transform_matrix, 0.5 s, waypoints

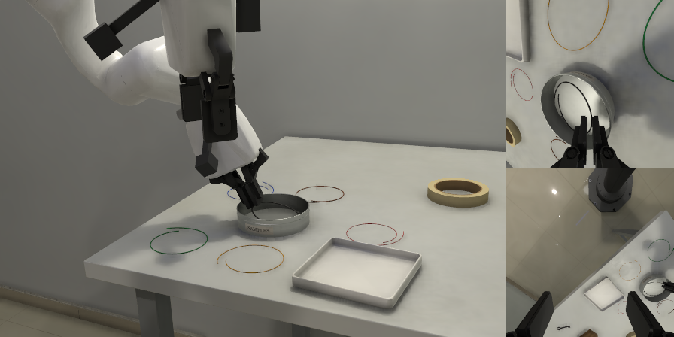R 478 -219 251, 0 0 -100, 1 100 0, 89. L 615 90 50, 33 -25 -91, -73 54 -41, 7. Camera 348 -765 372, 29 91 -30, 95 -32 -5
right matrix: -1.000 0.012 -0.001 0.478 0.012 1.000 0.002 -0.219 0.001 0.002 -1.000 0.251; gripper: 0.089
left matrix: -0.593 -0.734 0.333 0.615 -0.806 0.539 -0.245 0.090 0.000 -0.413 -0.911 0.050; gripper: 0.007

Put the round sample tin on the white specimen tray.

right matrix: -0.984 0.180 -0.002 0.532 0.180 0.984 0.001 -0.130 0.002 0.001 -1.000 0.206; gripper: 0.026
left matrix: -0.592 -0.732 0.336 0.626 -0.806 0.540 -0.244 0.143 -0.003 -0.416 -0.910 0.126; gripper: 0.050
